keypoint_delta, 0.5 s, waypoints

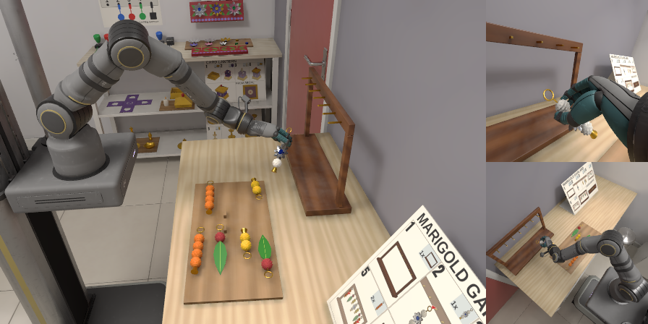R 110 543 943, 66 70 28, 60 -27 -75, 20, tips 12 22 104, 18 55 105, 3 54 105. Base. Camera 703, -1 55 84, 100 2 0

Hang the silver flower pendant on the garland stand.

R512505559587390470550405481t502515496i499489496m500496499
